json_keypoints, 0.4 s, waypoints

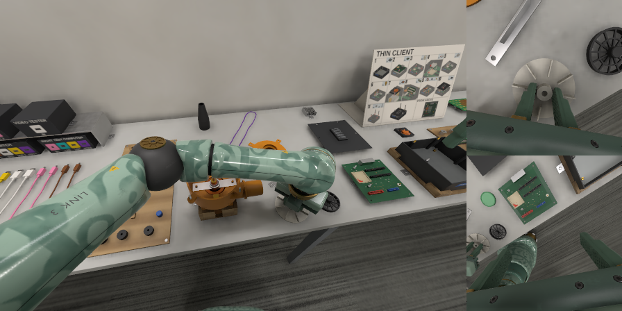R 419 -491 1057, -1 0 -100, -17 -99 0, 110. L 414 -175 817, 14 -10 -99, -59 -80 0, 27. Base. Head 0 48. Camera 179 0 1292, 67 0 -74, 0 -100 0
{"right": {"points": [419.8, -490.8, 1177.4, 430.2, -426.8, 1057.3, 407.9, -554.9, 1057.4]}, "left": {"points": [397.5, -162.9, 935.5, 400.2, -193.4, 817.2, 428.0, -155.9, 817.3]}, "base": [0.0, 0.0, 0.000], "head": [-0.001, 0.836]}

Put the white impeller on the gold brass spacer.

{"right": {"points": [419.9, -490.8, 1177.3, 430.3, -426.8, 1057.2, 408.0, -554.9, 1057.4]}, "left": {"points": [398.1, -163.2, 942.1, 408.8, -183.0, 823.8, 420.7, -167.0, 823.9]}, "base": [0.1, 0.0, 0.000]}
